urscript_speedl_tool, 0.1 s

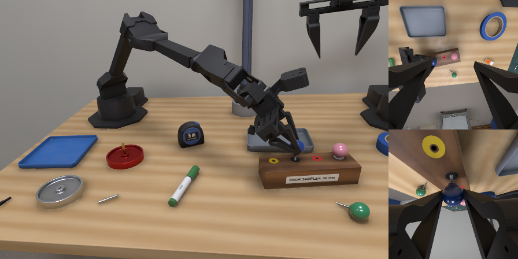R 202 307 516, 66 73 -17, 29 -3 96, 30. L 287 123 573, 8 100 -1, 96 -8 -25, 66. Camera 389, -3 44 90, 100 7 0

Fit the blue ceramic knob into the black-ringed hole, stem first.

speedl(in_tool([0.032, 0.003, 0.035, -0.03, -0.01, -0.05]), a=5) # right
rq_move(176) # right
speedl(in_tool([0.000, 0.000, 0.000, 0.00, 0.00, 0.00]), a=5) # left
rq_move(0) # left
